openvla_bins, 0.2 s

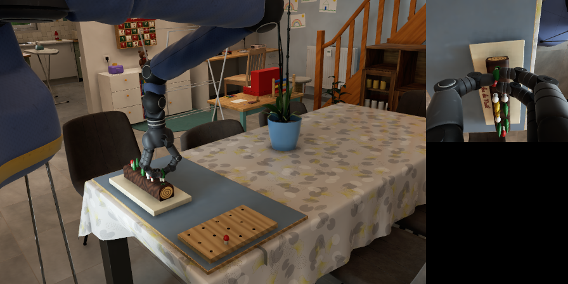R -181 115 1333, 5 94 34, -86 21 -46, 3, tips 0 -15 158, 15 13 160, -15 9 158. Camera 670, -4 -94 -34

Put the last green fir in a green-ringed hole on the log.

127 131 129 128 128 128 0 128 128 128 128 128 128 128 128 128
